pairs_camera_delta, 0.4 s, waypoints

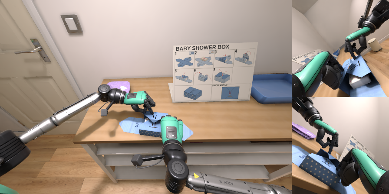R 79 116 491, 9 14 99, 4 -99 14, 0, tips 21 44 80, 19 38 120, 6 43 74, -10 40 66, -22 39 60. L 26 70 532, 63 62 47, -77 42 48, 0, tips 21 -44 81, 17 -48 125, 6 -44 75, -10 -40 66, -23 -39 60. Base. Camera 470, -4 -75 -66

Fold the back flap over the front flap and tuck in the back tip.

R: position x=+1 y=-2 z=+0 thumb thumb_x=+0 thumb_y=+0 thumb_z=+0 index index_x=-1 index_y=+2 index_z=+1 middle middle_x=+0 middle_y=+0 middle_z=+0 ring ring_x=+0 ring_y=+0 ring_z=+1 little little_x=+0 little_y=+0 little_z=+0 | L: position x=-1 y=+5 z=-4 rotation rx=+0.0 ry=+0.1 rz=+0.0 thumb thumb_x=+0 thumb_y=+0 thumb_z=+0 index index_x=+0 index_y=+1 index_z=+0 middle middle_x=+0 middle_y=+0 middle_z=+0 ring ring_x=+0 ring_y=+0 ring_z=+0 little little_x=+0 little_y=+0 little_z=+1 | base forward=+0 left=+0 turn_left=+0.0
